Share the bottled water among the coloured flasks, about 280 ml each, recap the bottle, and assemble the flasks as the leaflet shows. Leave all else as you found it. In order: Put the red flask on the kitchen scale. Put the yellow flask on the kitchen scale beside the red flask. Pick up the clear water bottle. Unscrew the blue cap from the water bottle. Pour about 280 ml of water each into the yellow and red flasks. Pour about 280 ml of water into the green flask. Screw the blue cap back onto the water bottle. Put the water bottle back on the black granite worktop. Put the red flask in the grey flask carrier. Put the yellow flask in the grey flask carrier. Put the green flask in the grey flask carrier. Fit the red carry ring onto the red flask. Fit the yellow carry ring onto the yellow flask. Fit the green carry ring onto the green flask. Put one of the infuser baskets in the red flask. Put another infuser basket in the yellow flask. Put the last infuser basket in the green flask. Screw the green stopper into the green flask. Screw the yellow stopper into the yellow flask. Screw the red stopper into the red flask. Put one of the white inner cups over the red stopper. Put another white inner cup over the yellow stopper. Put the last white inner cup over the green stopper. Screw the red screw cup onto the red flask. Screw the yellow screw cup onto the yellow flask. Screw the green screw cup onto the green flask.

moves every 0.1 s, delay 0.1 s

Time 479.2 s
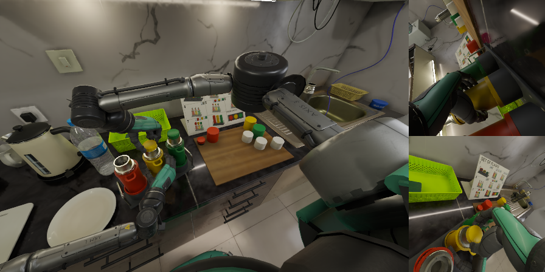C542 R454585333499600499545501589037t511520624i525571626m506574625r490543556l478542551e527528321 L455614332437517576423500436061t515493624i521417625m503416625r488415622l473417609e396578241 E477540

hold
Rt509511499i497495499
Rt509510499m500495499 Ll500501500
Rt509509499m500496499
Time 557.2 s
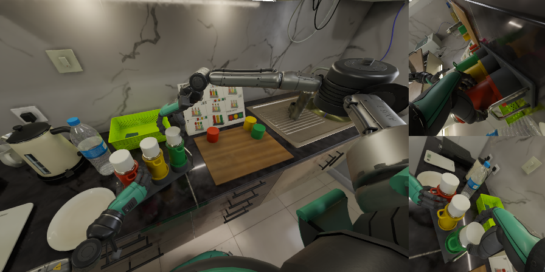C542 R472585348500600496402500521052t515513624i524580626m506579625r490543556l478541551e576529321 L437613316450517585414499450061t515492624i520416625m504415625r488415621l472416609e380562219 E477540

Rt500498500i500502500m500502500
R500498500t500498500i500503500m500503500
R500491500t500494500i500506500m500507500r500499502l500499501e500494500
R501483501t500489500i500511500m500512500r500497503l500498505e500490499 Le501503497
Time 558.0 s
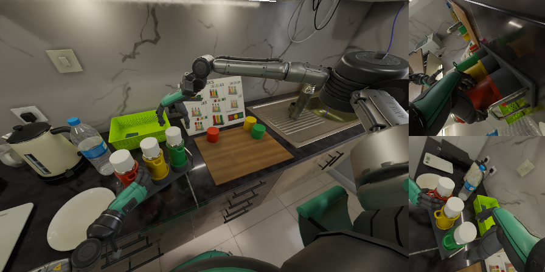C542 R476575354499600497402500521088t515495625i524599626m507598626r490541561l478539556e579527320 L437613316450517585414499450061t515492624i520416625m504415625r488415621l472416609e381563218 E477540

R531523533r500500504
R529527533501500500500
R528530531l500500502e503511500
R527530530501500499500r500499501
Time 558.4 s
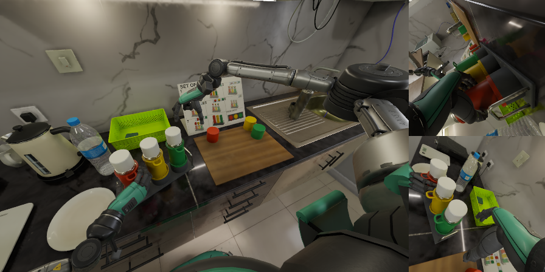C542 R489585368500600498402500521090t515494625i524599626m507599626r490541564l479539557e582533318 L437613316450517585414499450061t515492624i520416625m504415625r488415621l472416609e381562218 E477540

R527529530r500499501l500500502
R527530530501500500500r500499501
R527530531r500500501
R527530530501500500500
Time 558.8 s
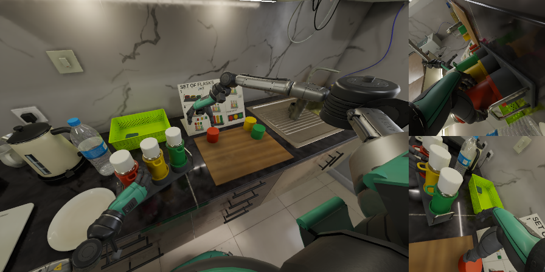C542 R501598381500600499402500521090t515494625i524599626m507599626r490540566l478539559e581540319 L437613316450517585414499450061t515492624i520416625m504415625r488415621l472416609e381563218 E477540

R526529529
R524527526
R519520521502500500500
R513513514
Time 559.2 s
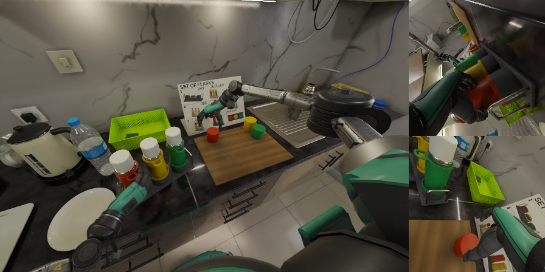C542 R512611393500600499402500521090t515494625i524599626m507599626r490540566l478539560e576546320 L437613316450517585414499450061t515492624i520416625m504415625r488415621l472416609e381563218 E477540

R507507506
R502502502
hold
hold
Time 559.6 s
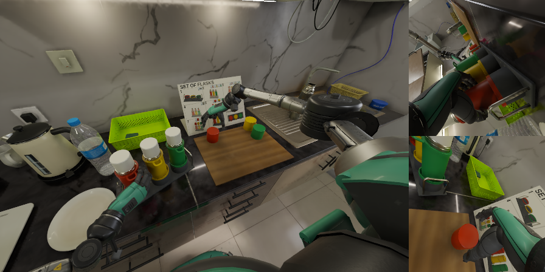C542 R514613396500600500402500521090t515494625i524599626m507599626r490540566l478539560e575548321 L437613316450517585414499450061t515492624i520416625m504415625r488415621l472416609e381563218 E477540

hold
hold
Li501514499r500504500
hold
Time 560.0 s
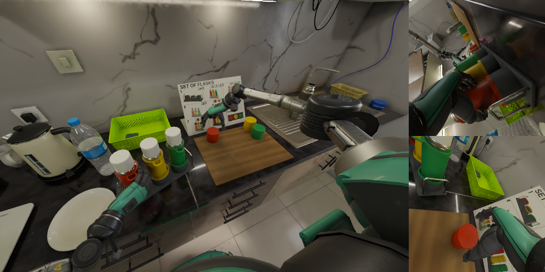C542 R514613396500600501402500521090t515494625i524599626m507599626r490540566l478539560e575547321 L437613316450517585414499450061t515492624i520416625m504415625r488415621l472416609e381563218 E477540

hold
hold
hold
hold
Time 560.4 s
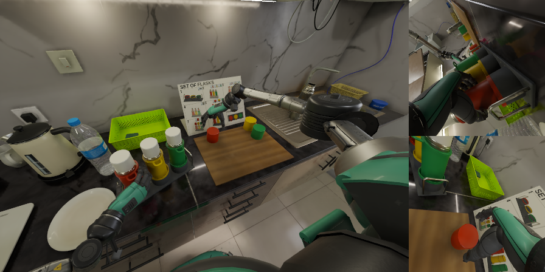C542 R514613396500600501402500521090t515494625i524599626m507599626r490540566l478539560e575547321 L437613316450517585414499450061t515492624i521416625m504415625r488415621l473416609e381563218 E477540

hold
hold
hold
hold
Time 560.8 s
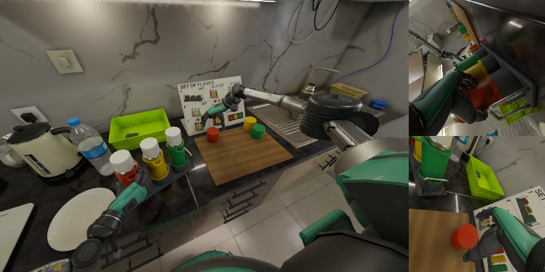C542 R514613396500600501402500521090t515494625i524599626m507599626r490540566l478539560e575547321 L437613316450517585414499450061t515492624i521416625m504415625r488415621l473416609e381563218 E477540

hold
hold
hold
hold
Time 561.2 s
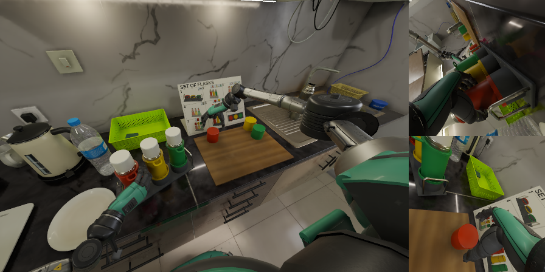C542 R514613396500600501402500521090t515494625i524599626m507599626r490540566l478539560e575547321 L437613316450517585414499450061t515492624i521416625m504415625r488415621l473416609e381563218 E477540

hold
hold
hold
hold
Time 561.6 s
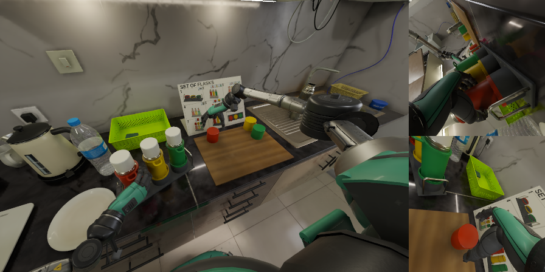C542 R514613396500600501402500521090t515494625i524599626m507599626r490540566l478539560e575547321 L437613316450517585414499450061t515492624i521416625m504415625r488415621l473416609e381563218 E477540

hold
hold
hold
hold
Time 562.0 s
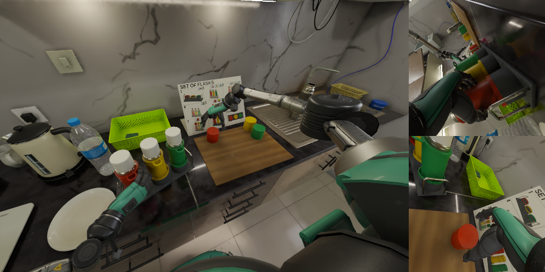C542 R514613396500600501402500521090t515494625i524599626m507599626r490540566l478539560e575547321 L437613316450517585414499450061t515492624i521416625m504415625r488415621l473416609e381563218 E477540

hold
hold
hold
hold
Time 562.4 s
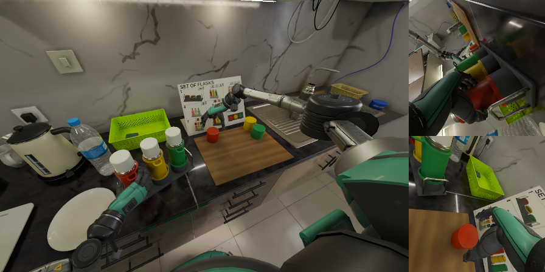C542 R514613396500600501402500521090t515494625i524599626m507599626r490540566l478539560e575547321 L437613316450517585414499450061t515492624i521416625m504415625r488415621l473416609e381563218 E477540

hold
hold
hold
hold
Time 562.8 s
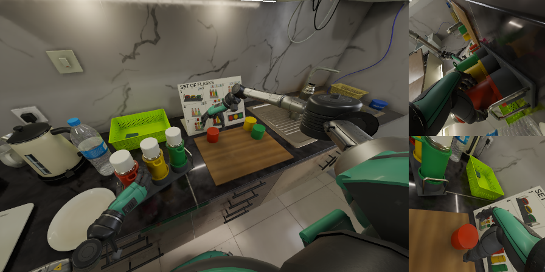C542 R514613396500600501402500521090t515494625i524599626m507599626r490540566l478539560e575547321 L437613316450517585414499450061t515492624i521416625m504415625r488415621l473416609e381563218 E477540

hold
hold
hold
hold
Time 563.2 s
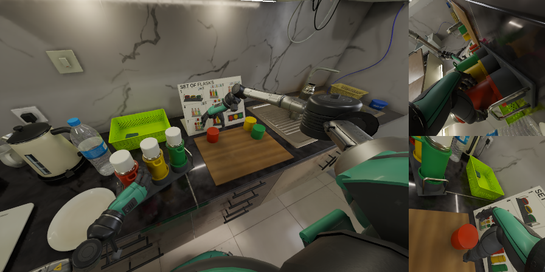C542 R514613396500600501402500521090t515494625i524599626m507599626r490540566l478539560e575547321 L437613316450517585414499450061t515492624i521416625m504415625r488415621l473416609e381563218 E477540

hold
R500505500t500502500i500499500m500498500e498498502
R500510500t500504500i500496500m500495500
R500515500500501499500t500504500
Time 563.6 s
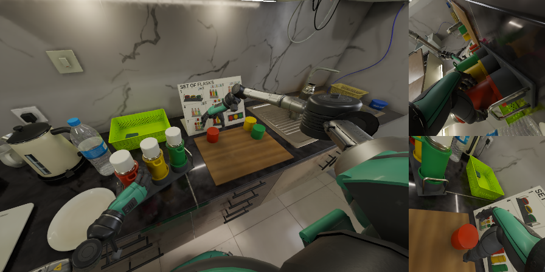C542 R514615396500600501402500521088t515495625i524599626m507598625r490540566l478539560e575547321 L437613316450517585414499450061t515492624i521416625m504415625r488415621l473416609e381563218 E477540

R499516499t500504500i500497500m500495500 Lt502472496i499514499
R499516499499500500500t500501500m499500500
R500513499t500504500i500499500m500498500r500500499l501500499
R500507500500500500500t500501500m500499500r499500500l501500500
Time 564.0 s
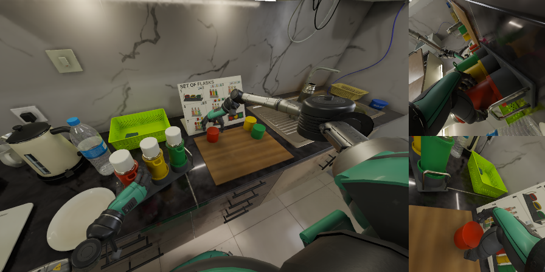C542 R514621395501600500402501522080t515499625i524595626m506594626r490540566l478539560e573550321 L437613316450517585414499450061t515492624i521416625m504415625r488415621l473416609e381562218 E477540

Ri500501500r499500500
Rt500505500i500498500m500496500r500500499l500500499
Rt500499500i500501500m500500499r501500500l500500501
Rt500504500i500498500m500498500l500500499
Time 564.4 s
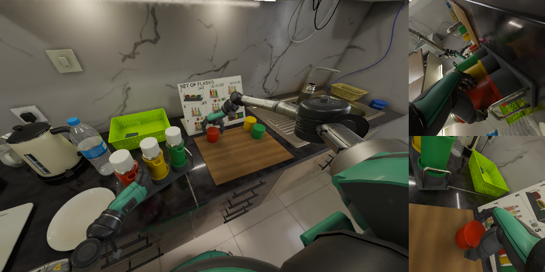C542 R514622395501600500402501522075t515503625i524594626m506591625r490540565l479539559e572550321 L437613316450517585414499450061t515492624i521416625m504415625r488415621l473416609e381562218 E477540

Rt500497500m500502500r500500501l500500501
Rt500502499m500496500
R500501500t500503500i500493500m500495500
Ri500490500
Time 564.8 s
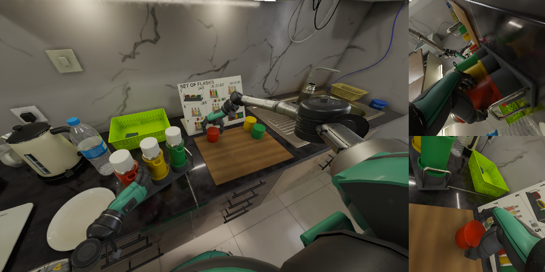C542 R514622395501600500402501522073t515503624i524593626m506590625r490540566l479539560e572550321 L437613316450517585414499450061t515492624i521416625m504415625r488415621l473416609e381562218 E477540

Rt500505500m500495500
Ri500497500m500496500
Rt500502500i500501500m500499500
Rt501519499i499492500m500492499r500500498l500500498
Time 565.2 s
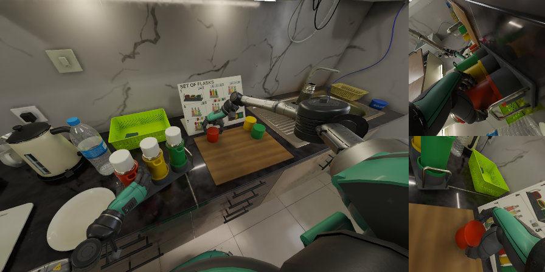C542 R514623395501600500402501522064t515506624i524585626m506585625r490540566l479539560e572551321 L437613316450517585414499450061t515492624i521416625m504415625r488415621l473416609e381562218 E477540

Rt502536494i499483498m500484496r500500497l501500497
R500497499t503544490i498478497m500479495
R500488499t503540491r500500497l501501497
R500476498t502538492r500500497
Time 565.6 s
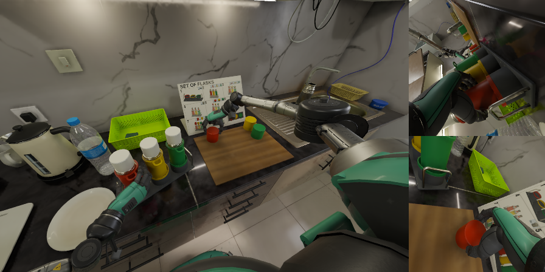C542 R514622395501600500402501522060t515509625i524584626m506585625r490540563l479539557e573550321 L437613316450517585414499450061t515492624i521416625m504415625r488415621l473416609e381562218 E477540

R499462494500498500500t502531494i498483498m499483497l500500498
R497453487500494500500t501524497i499487499m500487498r500500497l500500498
R494452476500490500500t501517498i499491499m500490499l500500498e519477494
R492457466499487500500t501512499i500493499m500493499r500501497l500501498
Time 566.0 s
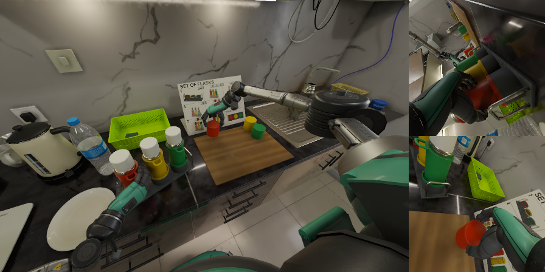C542 R513608392501600500402501518060t515509625i524584626m506584625r490540561l479540555e578544320 L437613316450517585414499450061t515492624i521416625m504415625r488415621l473416609e381562218 E477540

R491464458499484500500t501509500i499495500m500494500r500501497l500501498
R490471453499482500500t501508500i499496500m500495500l500501498
R489476451499481500500t500511500i499495500m500494500r500501499
R488479450499481500500t501518498i499491499m500491498r499502499e512492493
